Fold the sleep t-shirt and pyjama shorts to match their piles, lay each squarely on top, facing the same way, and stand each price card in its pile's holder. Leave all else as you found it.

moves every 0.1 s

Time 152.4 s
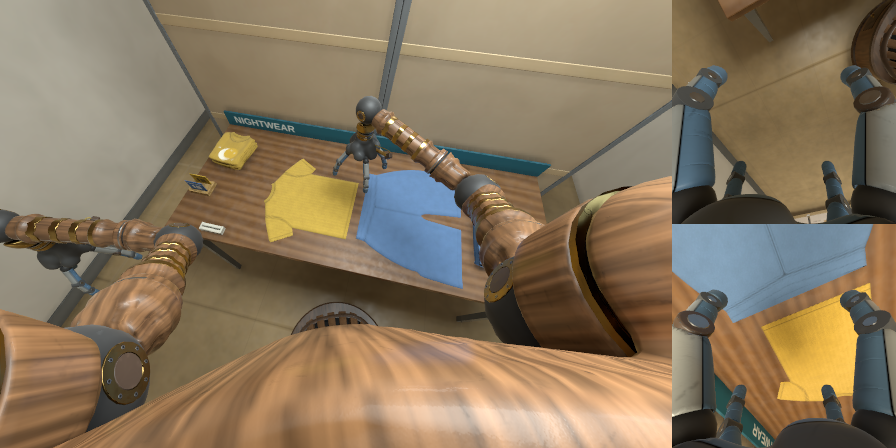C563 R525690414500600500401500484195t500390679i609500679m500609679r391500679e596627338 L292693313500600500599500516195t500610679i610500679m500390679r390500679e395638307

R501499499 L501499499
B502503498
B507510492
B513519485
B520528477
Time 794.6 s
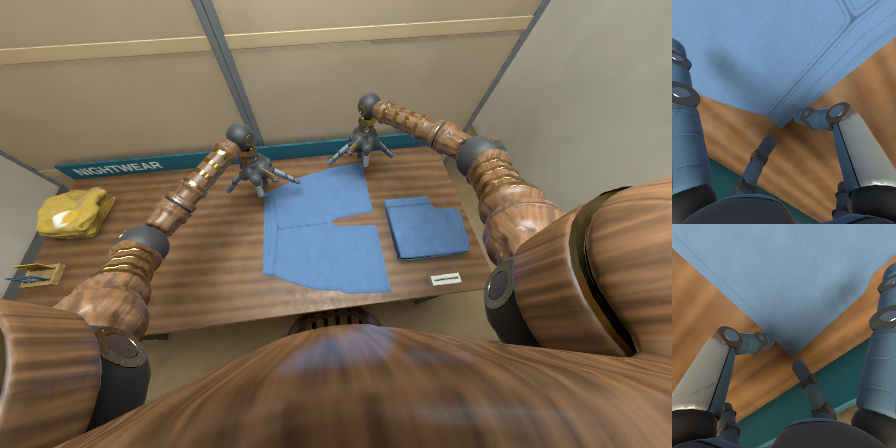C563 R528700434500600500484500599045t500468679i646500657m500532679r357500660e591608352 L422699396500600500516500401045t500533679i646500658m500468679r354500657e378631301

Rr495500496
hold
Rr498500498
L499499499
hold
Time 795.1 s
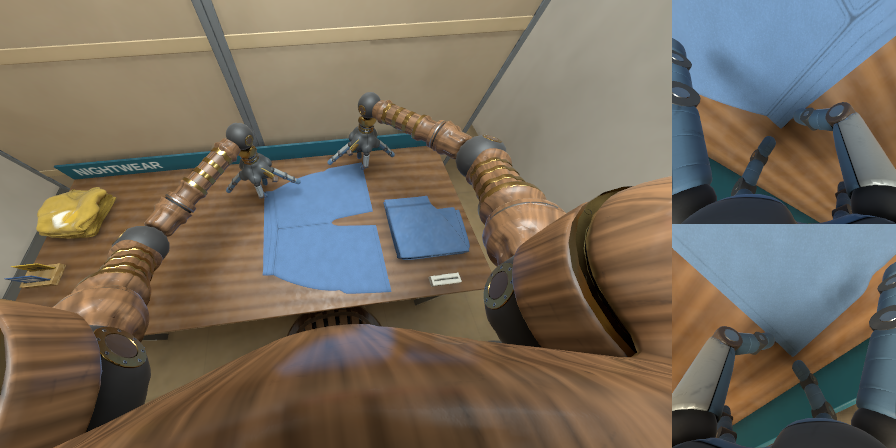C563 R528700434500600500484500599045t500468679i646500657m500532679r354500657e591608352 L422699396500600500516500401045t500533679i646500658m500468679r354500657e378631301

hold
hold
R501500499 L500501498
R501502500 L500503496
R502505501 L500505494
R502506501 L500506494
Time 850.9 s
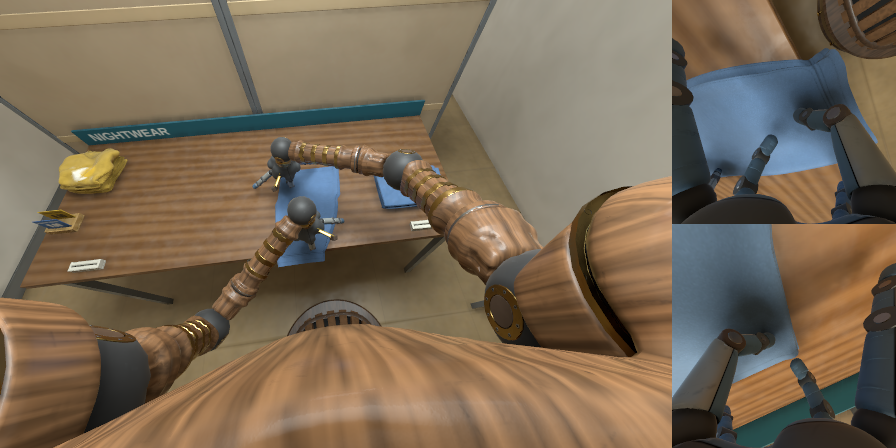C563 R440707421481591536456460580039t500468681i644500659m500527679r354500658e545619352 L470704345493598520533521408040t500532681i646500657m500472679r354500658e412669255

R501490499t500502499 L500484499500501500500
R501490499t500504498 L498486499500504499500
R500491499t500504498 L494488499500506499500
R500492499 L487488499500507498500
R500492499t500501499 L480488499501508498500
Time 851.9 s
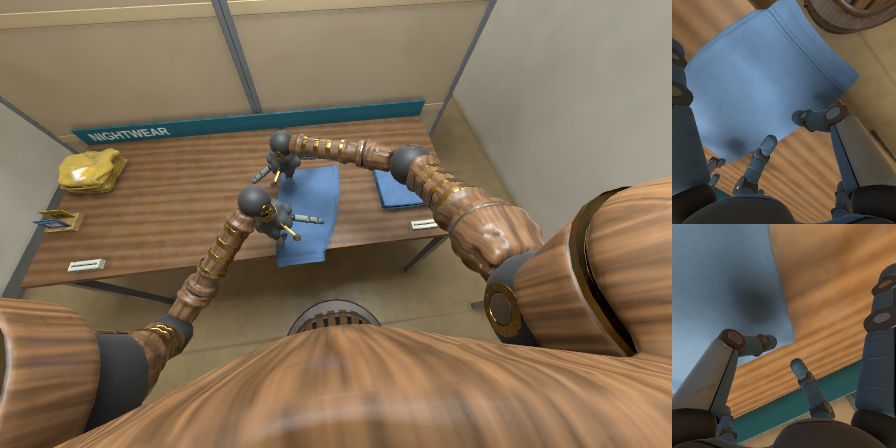C563 R442698420481591537457458580035t500472679i644500659m500527679r354500658e551616354 L447690345506598521509521403038t500529679i646500657m500471679r354500658e388661251

R516494494501504499500 L449490500500513497500
R516492494502504499500 L454492501501513497500
R517492493502505499500 L460493502501514498500t500501500m500499500
R520492491502506498500 L465493502502516500500
R520492487503506498500e513501499 L468493502504517502500
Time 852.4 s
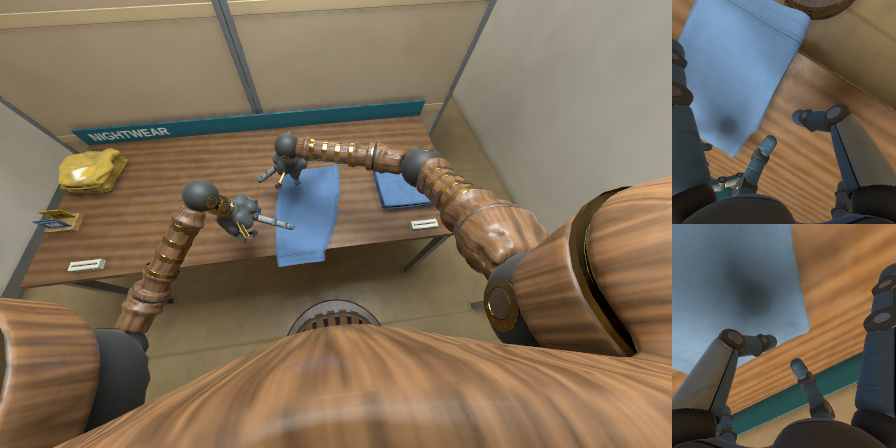C563 R452694417487590542464456582035t500472679i644500659m500527679r354500658e559618353 L423686346515597520482523404040t500530679i646500657m500470679r354500658e370650242

R519492483503506498500e513502498 L470494502504517503500
R518492479503506499500e512505496 L469494502504517503500
R516492473503506500500e515508494 L470494502504518502500
R515492469503505502500e518511492 L471494502504518502500
R515493464504504503500e520513489 L472494502505517502500
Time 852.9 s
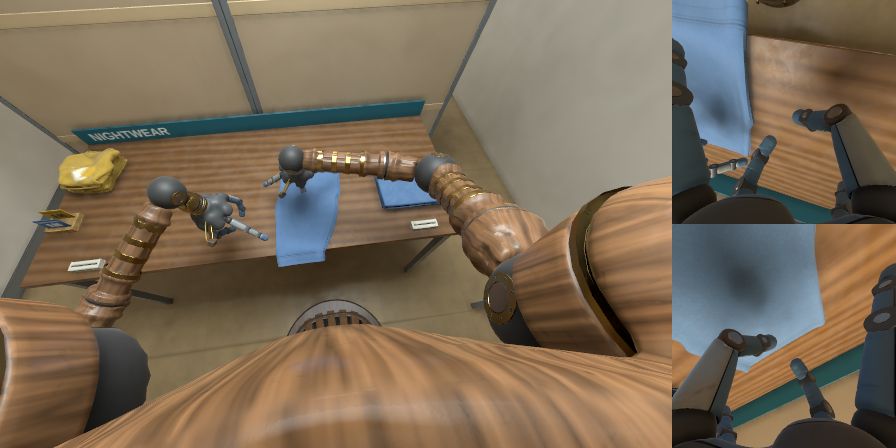C563 R461690404492587549473451583035t500472679i644500659m500527679r354500658e569621350 L405683348519596522450528418041t500530679i646500657m500470679r354500658e357638237

R515493459504504503500e518514487 L474495502505517502500t500501500m500499500
R514493455504504503500e515516486 L476495501504517502500
R512495453504505503500e512517485 L478496502504516502500
R510498453505504503500e508516485 L480496503504515502500
R508501453506503502500e505516486 L482497502503514502500
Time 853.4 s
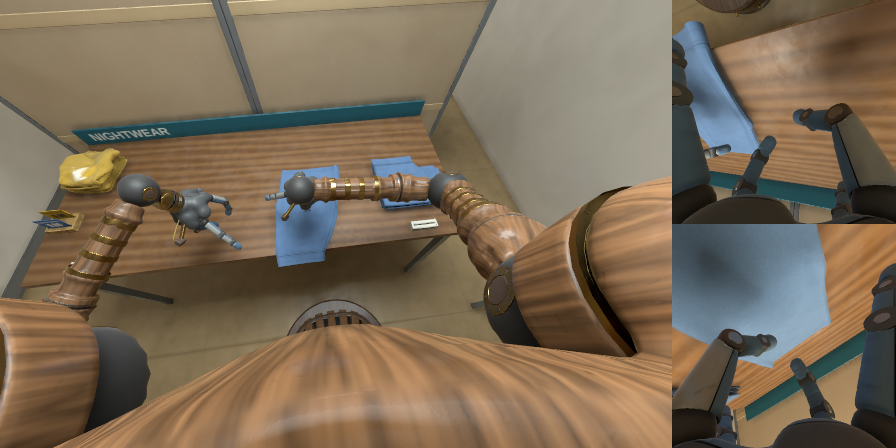C563 R467687381490581557483442580035t500472679i644500659m500527679r354500658e579630342 L392681350523595523426532441043t500531679i646500657m500469679r354500658e349629234

R504504452506502502500e499516487 L485497502503514502500
R500505450506501501500e493516487 L487497502504513502500m500499500
R497506451506501501500e487516488 L489497502503512502500
R495508451506501501500e484517488 L491498501503511502500
R495508453506501501500e482517488 L493499502503510502500
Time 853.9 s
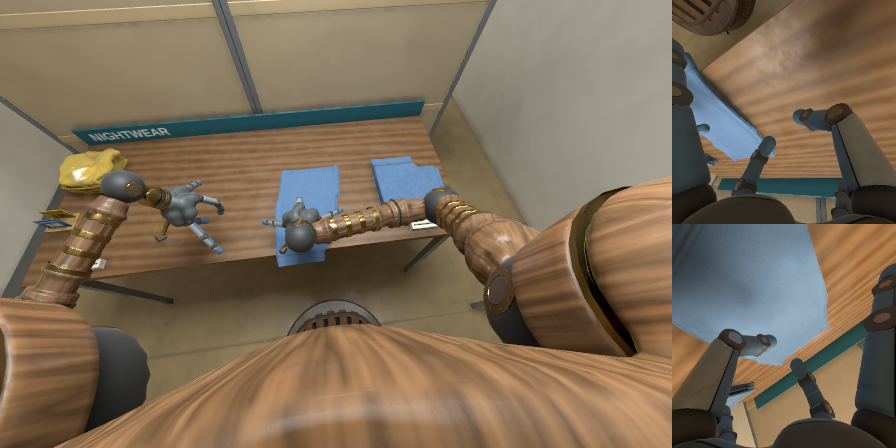C563 R467690355489574566487433573035t500472679i644500659m500527679r354500658e576639335 L385680351525594523413532464043t500531679i646500657m500468679r354500658e345623234

R496508456506501501500e481516487 L494499502502509501500
R497508459506501501500e482515487 L496498502502508501500
R498508462506501502500e482513488 L497498501502508501500
R499508465507500502500 L498499501502507501500
R500508469509500501500 L498499501502506501500
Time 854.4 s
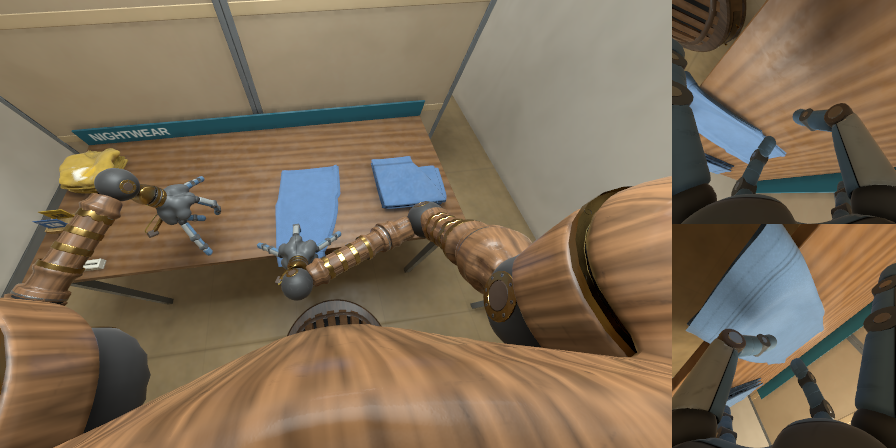C563 R465694333487565575490424564035t500472679i644500659m500527679r354500658e566647329 L382680353527594522407532479043t500531679i646500657m500468679r354500658e343620235

R501509472509500501500 L499498501501505501500
R501509475508500501500 L499498501501505501500t500501500
R501508478506500501500e492513484 L500499501501505501500
R501507481506500501500e498516478 L500499500501504501500
R501506483505500501500e502516475 L501499500501502500500
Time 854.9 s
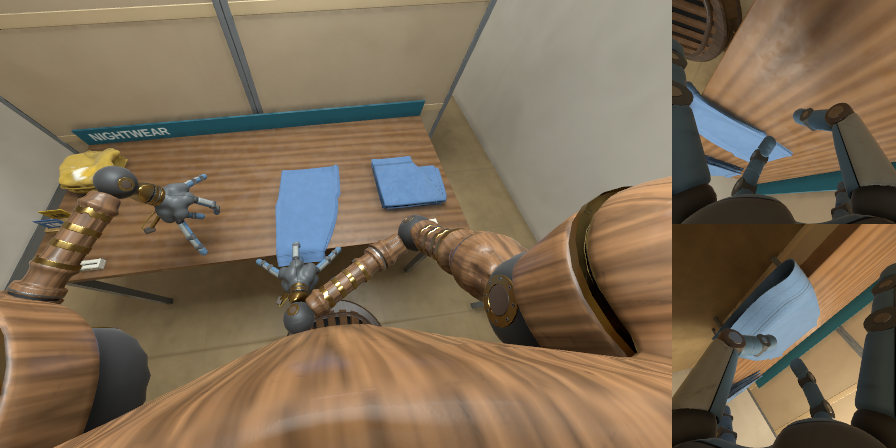C563 R465698321486553584492415552035t500472679i644500659m500527679r354500658e561654320 L381679354528594521405530489044t500532679i646500657m500468679r354500658e342618236

R501506485504500501500e504515475
R501506486504500501500e502512479
R501505488504500500500e500509484
R501502493e500505492
hold
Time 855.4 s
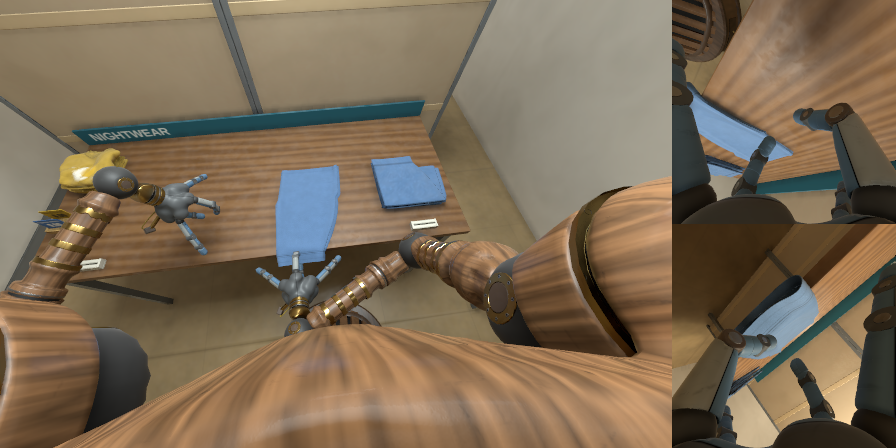C563 R465701315486547587492412547035t500472679i644500659m500527679r354500658e562660310 L381680354528594521405531490044t500532679i646500657m500468679r354500658e342619237

hold
hold
hold
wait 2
L502499499
hold
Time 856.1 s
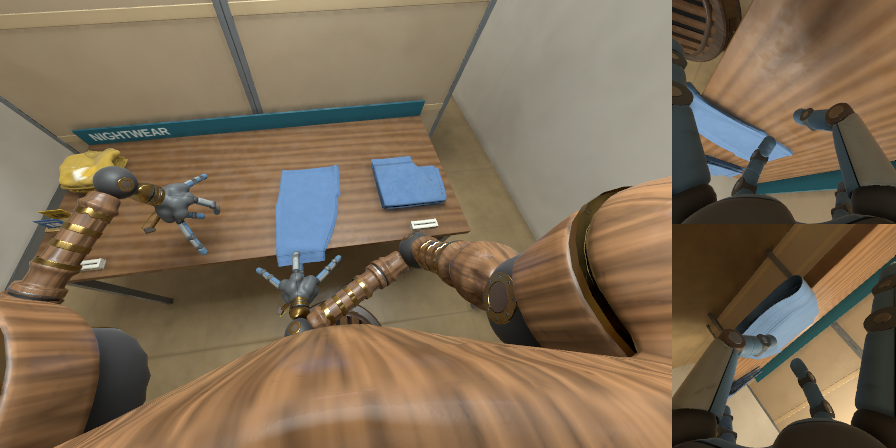C563 R465701315486547587492412547035t500472679i644500659m500527679r354500658e562660310 L381680354528594521405531490044t500532679i646500657m500468679r354500658e342619237

hold
hold
R501502498502500501500m500501500
R502504497t500498500m500503500
R502506496503500501500
R502509496504500501500t500498500
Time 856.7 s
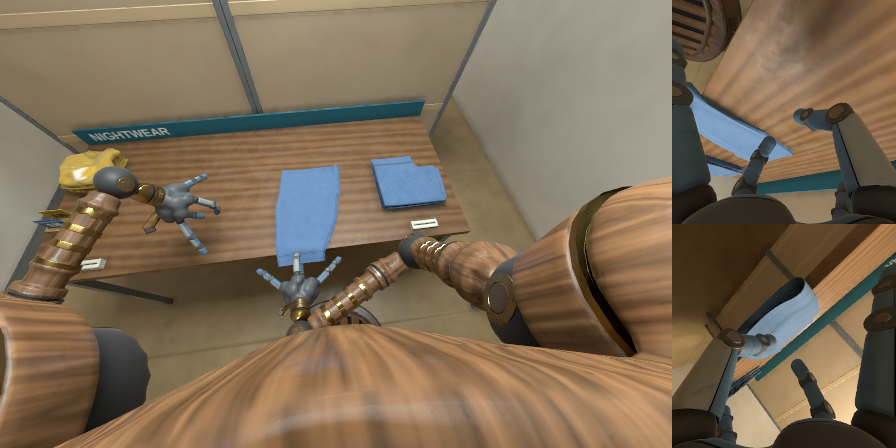C563 R465702314485545588493410544039t500471679i644500659m500529679r354500658e561660309 L381680354528594521405531490044t500532679i646500657m500468679r354500658e342619237

R502512495505500501500t500497500m500503500
R503514495506500501500
R502517496506500501500t500495500m500505500
R502518498506500501500t500498500m500503500
R502518499505500500500t500495500m500505500
